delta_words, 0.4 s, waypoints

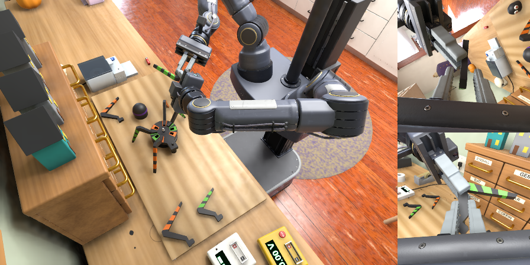R -52 536 609, -38 17 -91, -91 -26 34, 13. L -62 528 572, -32 30 90, -39 82 -41, 30. Base. Camera 821, 0 82 58, 100 0 0

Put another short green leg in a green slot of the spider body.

R right 0 close 13 L away 3 close 30 B500500500
